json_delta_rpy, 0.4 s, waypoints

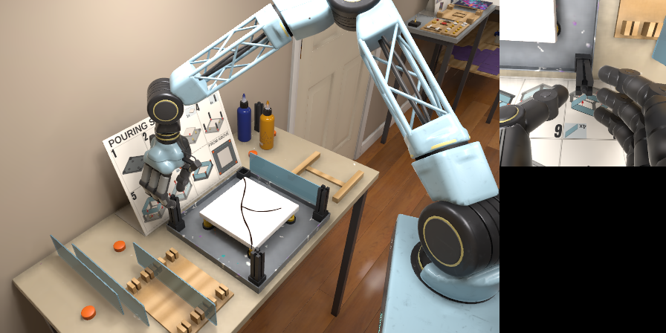R 742 -93 148, 7 0 -100, 32 95 2, 35, tips 0 -30 176, 30 27 178, 0 28 178, -30 27 178. Base. Camera 251 622 897, 27 -73 -62, -94 -35 0

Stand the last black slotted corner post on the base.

{"arm": {"position": {"x": -19.0, "y": -49.1, "z": 55.3}, "rotation": {"roll": 3.2, "pitch": 0.5, "yaw": -9.5}, "grip": 0.22, "thumb": {"thumb_x": 0.0, "thumb_y": 0.8, "thumb_z": 0.0}, "index": {"index_x": 0.0, "index_y": -0.5, "index_z": 0.0}, "middle": {"middle_x": 0.0, "middle_y": -1.1, "middle_z": -0.2}, "ring": {"ring_x": 0.0, "ring_y": -0.5, "ring_z": 0.0}}, "base": {"forward": 0.2, "left": 0.0, "turn_left": 0.0}}
